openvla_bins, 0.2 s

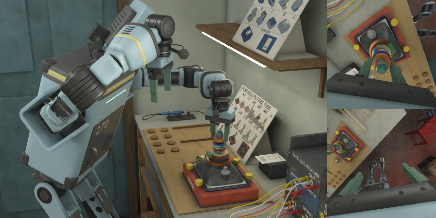R -7 -52 1312, 2 94 34, -34 33 -88, 110. L 230 115 1695, 2 94 34, -84 -17 51, 48. Base. Camera 926, -2 -94 -34

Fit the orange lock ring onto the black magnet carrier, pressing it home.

128 128 128 128 128 128 255 128 128 128 128 128 128 87 128 128 128
